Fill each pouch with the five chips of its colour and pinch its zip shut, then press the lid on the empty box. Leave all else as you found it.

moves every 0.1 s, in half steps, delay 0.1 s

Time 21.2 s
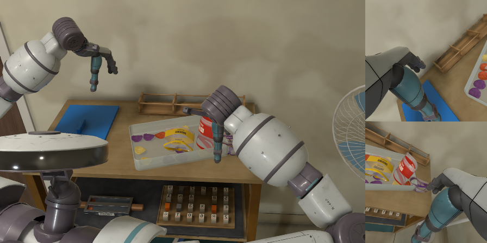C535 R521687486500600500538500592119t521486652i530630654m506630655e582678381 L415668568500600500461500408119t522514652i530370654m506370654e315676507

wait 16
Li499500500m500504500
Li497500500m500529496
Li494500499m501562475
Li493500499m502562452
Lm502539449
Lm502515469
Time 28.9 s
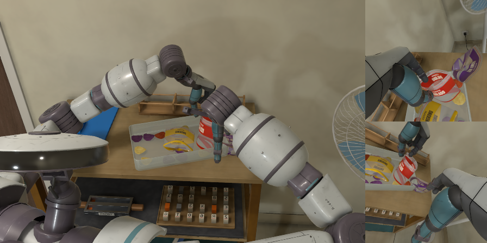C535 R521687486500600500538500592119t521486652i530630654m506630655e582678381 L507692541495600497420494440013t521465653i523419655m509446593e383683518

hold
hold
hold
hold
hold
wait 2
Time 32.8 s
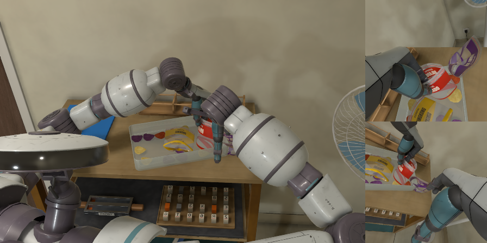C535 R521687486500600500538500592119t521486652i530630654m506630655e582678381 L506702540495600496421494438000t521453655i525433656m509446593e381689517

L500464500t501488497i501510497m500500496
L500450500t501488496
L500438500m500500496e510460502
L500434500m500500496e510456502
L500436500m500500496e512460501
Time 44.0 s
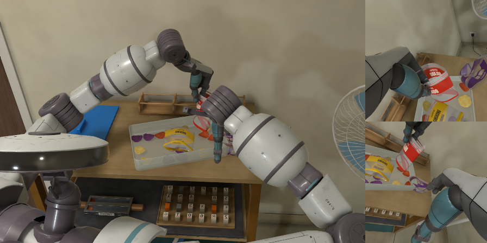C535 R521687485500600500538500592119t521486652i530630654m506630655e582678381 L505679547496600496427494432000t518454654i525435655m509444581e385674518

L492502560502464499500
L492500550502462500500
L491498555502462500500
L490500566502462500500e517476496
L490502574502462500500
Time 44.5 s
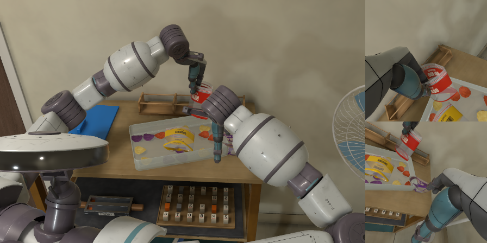C535 R521687485500600500538500592119t521486652i530630654m506630655e582678381 L502680564498600495453494412000t518454654i525435655m509444581e389672517

L488502573502462500500
L488502573502462500500
L491500572502462500500
L492500558502464500500
L493500546504464501500
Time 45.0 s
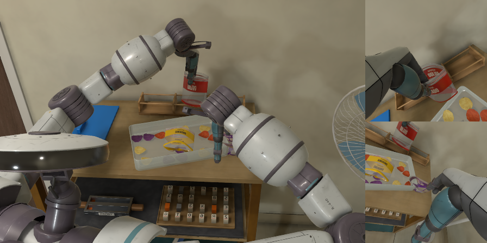C535 R521687486500600500538500592119t521486652i530630654m506630655e582678381 L499680583499600493487493401000t518454654i525436655m509444581e398666515

L493500556504464501500
L491500570502464500500
L490500574502470500500
L490502567504476501500
L493500544504484501500
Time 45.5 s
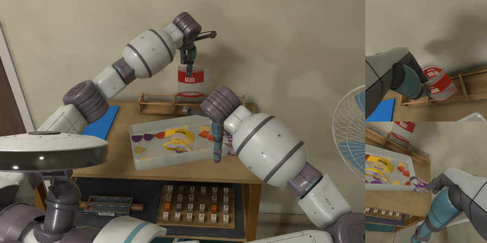C535 R521687486500600500538500592119t521486652i530630654m506630655e582678381 L497680600501600493518493402000t517454654i525436655m509444581e413658509

L498498516
hold
hold
hold
hold
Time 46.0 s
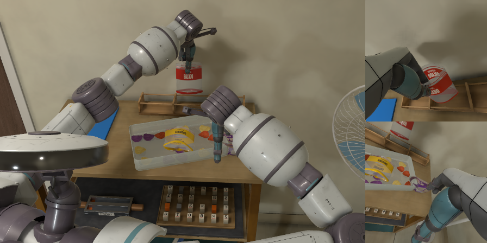C535 R521687486500600500538500592119t521486652i530630654m506630655e582678381 L495681605501600495525494403000t517454654i525436655m509444581e420655505

hold
L502500499
L502500500
hold
hold
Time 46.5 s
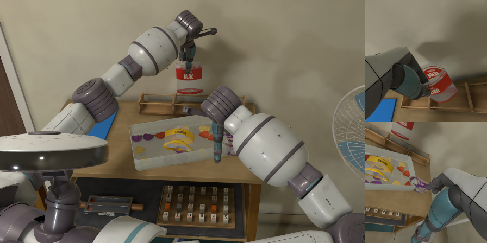C535 R521687486500600500538500592119t521486652i530630654m506630655e582678381 L496681606501600495525495403000t517454654i525436655m509444581e421655505

hold
hold
hold
hold
hold
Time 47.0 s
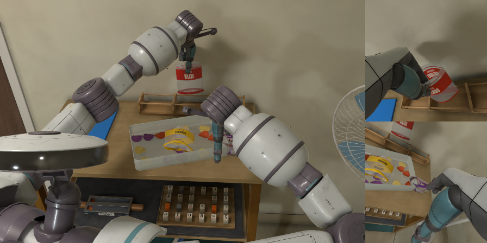C535 R521687486500600500538500592119t521486652i530630654m506630655e582678381 L496681606501600495525495403000t517454654i525436655m509444581e421655505

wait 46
Lt506486497i501507498
hold
hold
hold
hold
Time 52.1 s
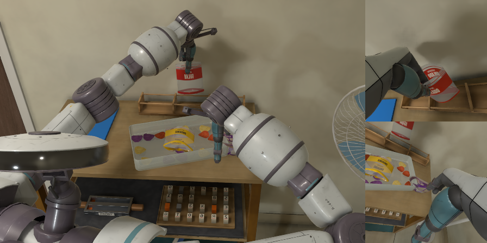C535 R521687486500600500538500592119t521486652i530630654m506630655e582678381 L496681606501600495525495403000t516453654i525436655m509444581e421655505

hold
hold
hold
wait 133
L495510497500514500500
L490522491500526500500e431536539
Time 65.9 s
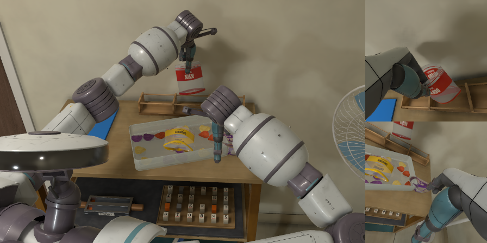C535 R521687486500600500538500592119t521486652i530630654m506630655e582678381 L496681606501600495525495403000t516454655i525436655m509444581e421655505

L489536493498518500500e441534529
L495542495
L504544491498502500500
L507542489
L503542488500500500500
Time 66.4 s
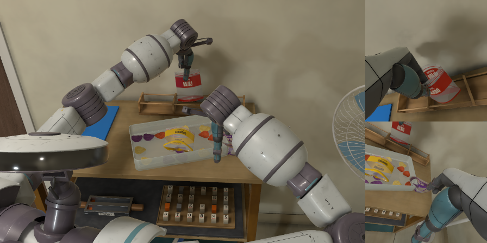C535 R521687486500600500538500592119t521486652i530630654m506630655e582679381 L495689604501600495513495401000t516454655i525436655m509444581e409663511

L499540487
L502534484
L507526479
L507522479
L504518483
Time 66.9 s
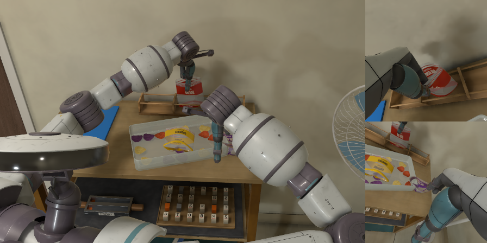C535 R521687486500600500538500592119t521486652i530630654m506630655e582679381 L496699600501600495513495401000t516454655i525436655m509444581e405671513

L500510490
hold
hold
hold
hold
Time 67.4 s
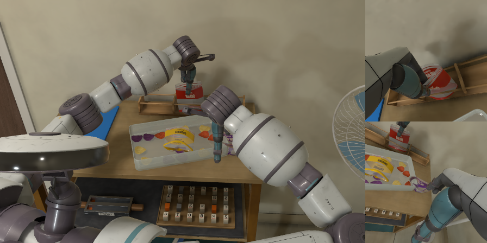C535 R521687486500600500538500592119t521486652i530630654m506630655e582679381 L496701597501600495513495401000t516454655i525436655m509444581e403673514

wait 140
Lt505488497i501507498
Lt505496498i500499500m500501504
Lt505509499i498485501m500500507
Lt504515499i497479501m500500507
Lt502515499i498481499m500500507
Li499490499m500501505
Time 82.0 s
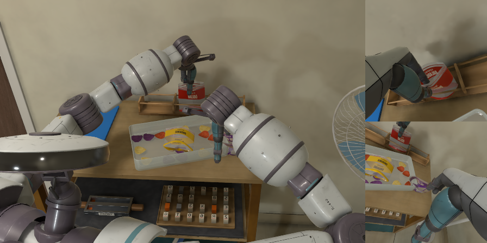C535 R521687486500600500538500592119t521486652i530630654m506630655e582679381 L496701597501600495513495401005t521460654i524424656m509445587e404673514

Lm500501504
Lm500500502
hold
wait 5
L502492500
L502466500
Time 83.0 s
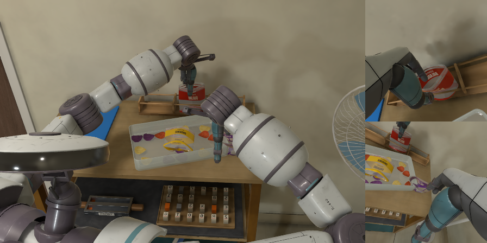C535 R521687486500600500538500592119t521486652i530630654m506630655e582679381 L496701597501600495513495401019t521469653i523415655m509446593e404673514

L498444489498500500500
L489444460492500500500e483474502
L480462431485502501500e465488510
L475484409481502502500e455502514
L471508400474502504500e450506512
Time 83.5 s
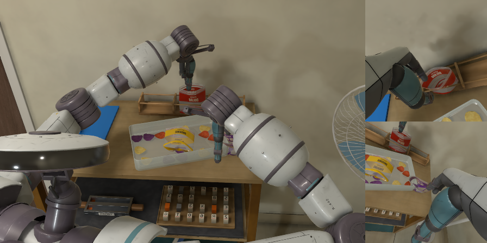C535 R521687486500600500538500592119t521486652i530630654m506630655e582678381 L494690589501599490513490401019t521469653i523414655m509446593e401668514

L473524399468504505500e454502511
L476536406464504504500e456494510
L480550423466504504500e463492508
L485558445470502503500e470492505
L491568469479502501500e481506504
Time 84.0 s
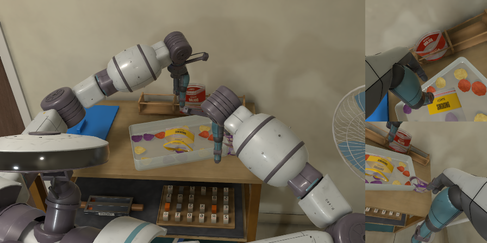C535 R521687486500600500538500592119t521486652i530630654m506630655e582678381 L488697563497594465510466407019t521469653i523414655m509446593e388669517

L496562491487500501500e489518502
L500536500
hold
L500498498
hold
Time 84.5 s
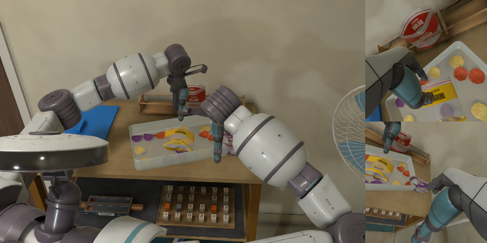C535 R521687486500600500538500592119t521486652i530630654m506630655e582678381 L486708559496590456510457410019t521469653i523414655m509446593e385671518

hold
hold
hold
hold
hold
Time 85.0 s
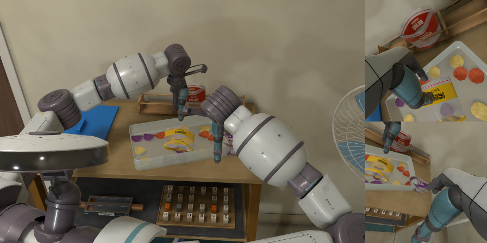C535 R521687486500600500538500592119t521486652i530630654m506630655e582678381 L486708559496590456510457410019t521469653i523414655m509446593e385671518

hold
hold
hold
hold
hold
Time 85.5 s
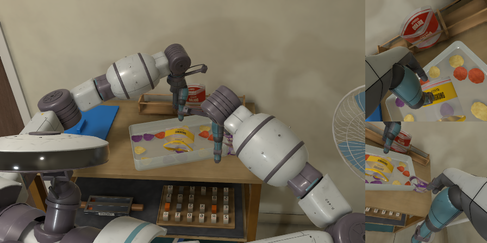C535 R521687486500600500538500592119t521486652i530630654m506630655e582678381 L486708559496590456510457410019t521469653i523414655m509446593e385671518

hold
hold
hold
hold
L500518500
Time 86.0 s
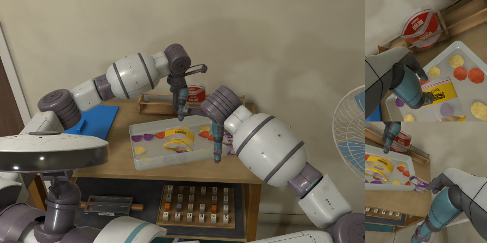C535 R521687486500600500538500592119t521486652i530630654m506630655e582678381 L486708559496590456510457410019t521469653i523414655m509446593e385671518

L500536498
L500546498
L500540498
L501532496
L499522494
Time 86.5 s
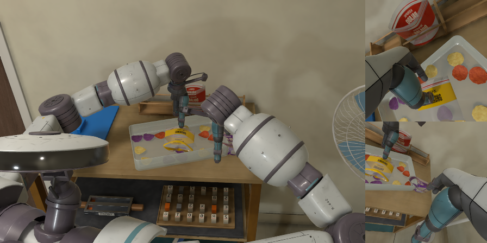C535 R521687486500600500538500592119t521486652i530630654m506630655e582678381 L487717558496590456510457411019t521469653i523414655m509446593e384676518

L498518491
L498514489496500501500
L498506489487500501500
L500500490481500502500
L499500494485500501500
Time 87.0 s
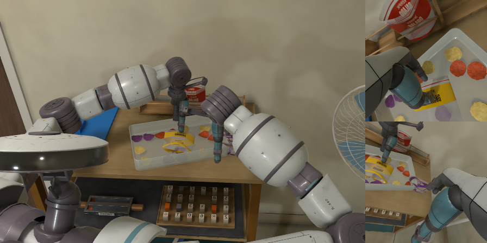C535 R521687486500600500538500592119t521486652i530630654m506630655e582678381 L486721555496587451511452413019t521469653i523414655m509446593e384679518

hold
hold
L500498500
hold
hold
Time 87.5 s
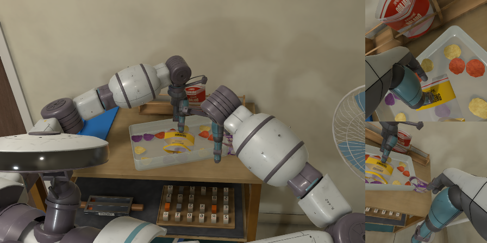C535 R521687486500600500538500592119t521486652i530630654m506630655e582678381 L486720555496585447511448415019t521469653i523414655m509446593e385679518

hold
hold
hold
hold
hold
hold
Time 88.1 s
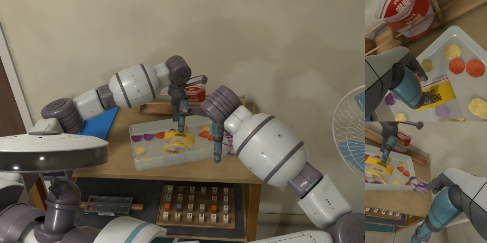C535 R521687486500600500538500592119t521486652i530630654m506630655e582678381 L486720555496585447511448415019t521469653i523414655m509446593e385679518

hold
hold
hold
hold
hold
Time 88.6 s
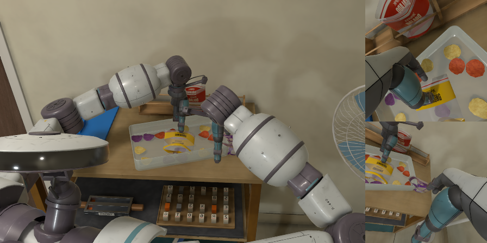C535 R521687486500600500538500592119t521486652i530630654m506630655e582678381 L486720555496585447511448415019t521469653i523414655m509446593e385679518

hold
hold
hold
hold
hold
